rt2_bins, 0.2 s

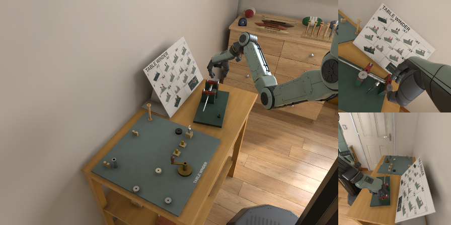R 512 -503 138, 0 -1 -100, 99 -11 0, 35, tips 19 29 149, 31 83 150, 8 83 150, -13 48 79. Base. Camera 332 761 976, 26 -70 -66, -94 -34 -2

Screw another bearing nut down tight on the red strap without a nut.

0 128 128 126 127 128 152 177 128 128 128 128 128 128 128 128 128 128 128 128 128 128 128
